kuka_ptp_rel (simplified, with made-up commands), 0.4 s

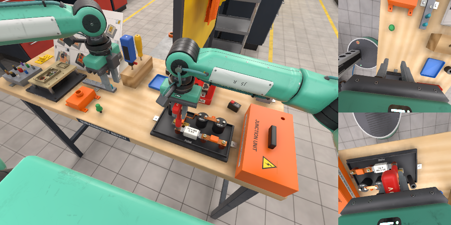R joints 85 5 -83 100 -94 98 97, 466 107 118, 0 0 -100, 4 100 0, 21. L joints 123 68 -119 119 102 -86 -47, 482 355 170, 0 0 -100, 100 -7 0, 34. Torso joints 656. Base. Camera 128 27 542, 60 20 -77, 32 -95 0

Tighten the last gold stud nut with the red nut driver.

R: PTP_REL {A1 2.35, A2 -0.09, A3 2.32, A4 -0.68, A5 2.93, A6 1.76, A7 -8.55}
R: GRIP(0.0)
